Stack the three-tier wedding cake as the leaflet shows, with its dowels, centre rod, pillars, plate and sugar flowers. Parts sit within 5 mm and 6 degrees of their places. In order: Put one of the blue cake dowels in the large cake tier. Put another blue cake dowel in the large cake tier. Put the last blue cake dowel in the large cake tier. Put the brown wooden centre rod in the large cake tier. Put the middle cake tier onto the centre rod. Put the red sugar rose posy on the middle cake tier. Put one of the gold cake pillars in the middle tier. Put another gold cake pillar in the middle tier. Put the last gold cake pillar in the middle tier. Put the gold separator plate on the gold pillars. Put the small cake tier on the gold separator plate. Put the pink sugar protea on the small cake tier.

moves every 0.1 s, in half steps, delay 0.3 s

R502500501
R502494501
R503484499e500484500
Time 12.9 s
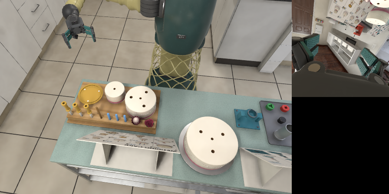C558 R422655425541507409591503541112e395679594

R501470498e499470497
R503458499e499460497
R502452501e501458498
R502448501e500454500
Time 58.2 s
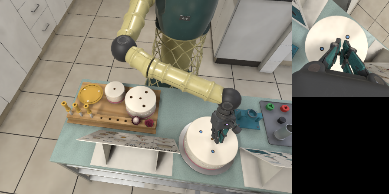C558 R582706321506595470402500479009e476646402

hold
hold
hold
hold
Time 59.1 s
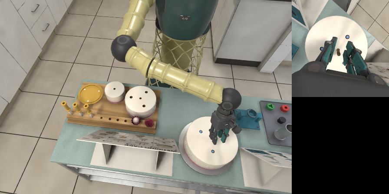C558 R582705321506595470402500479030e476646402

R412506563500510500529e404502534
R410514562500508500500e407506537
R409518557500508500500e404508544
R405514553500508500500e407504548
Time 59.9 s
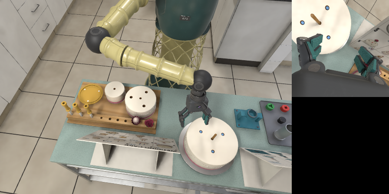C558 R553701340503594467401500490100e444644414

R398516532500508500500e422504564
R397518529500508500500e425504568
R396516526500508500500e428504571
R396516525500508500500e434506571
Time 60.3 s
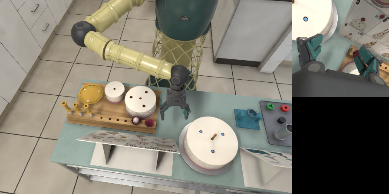C558 R531705349501594467400500496100e425645426

R396516525499508502500e438504573
R401516524499508502500e442504572
R424524520500508500500
R453532512500506500500
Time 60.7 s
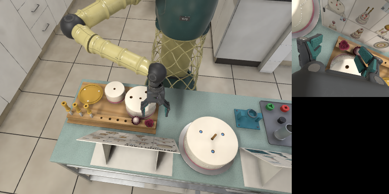C558 R508709355500594466400500502100e409646442

R479522505
hold
R500500500
hold
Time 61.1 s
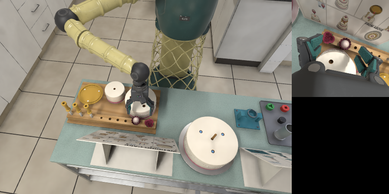C558 R492713359498594466400500507100e400648454

hold
hold
hold
R503498499
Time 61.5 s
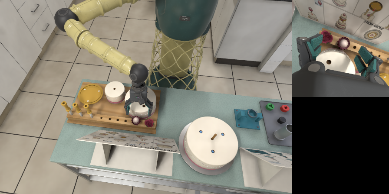C558 R490715359497594466400500508100e399648455

hold
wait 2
R497520501
R496540500
R496548500e501526503
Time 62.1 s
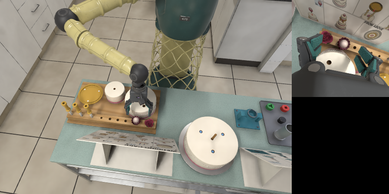C558 R490715359497594466400500508100e400648455

R499540502
R500526511
R502508518
R503502525
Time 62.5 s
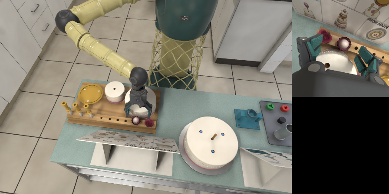C558 R490722359497594466400500508100e400651455

R505500532
R505500538
R506500541e488508521
R505500543
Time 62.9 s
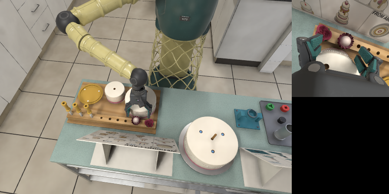C558 R490725362497594466400500508100e399652457

R504502545
R504502545
R504502545
R504500545
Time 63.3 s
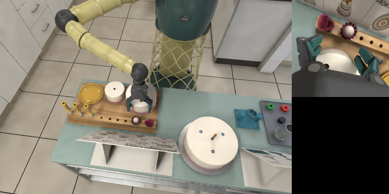C558 R490725369497594466400500508101e396653461

R506500545e490504520
R506500541e490508520
R504500534
R503502527
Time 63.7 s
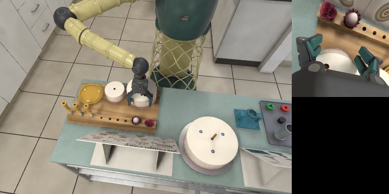C558 R491725380497594466400500508101e394652465

R503500520
R502500511
hold
hold
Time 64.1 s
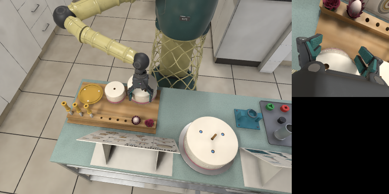C558 R492725387497594466400500508101e392653469

R500498500
R500488500e500488500
R500474500e500476500
R500460500e500464500
R502454501e500462500
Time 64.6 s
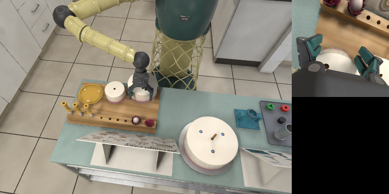C558 R492725388497594466400500508101e392653469

R503456499e500462500
R500460500e503462499
R500460500e500458500
R500460500e500458500
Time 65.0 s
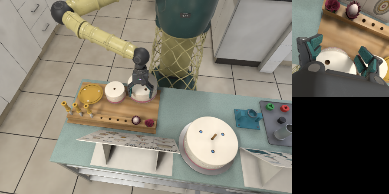C558 R492717389497594466400500508100e391646469

R502462501e503460497
R502462501e503462499
R501458498e500458500
R500456500e503458499
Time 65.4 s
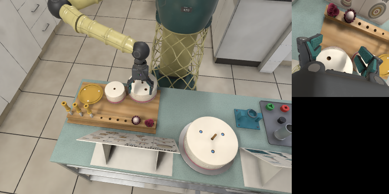C558 R492708388497594466400500508100e391637469

R502456501e500458500
R502456501e500456500
R500458500e500456500
R500462500e503462499
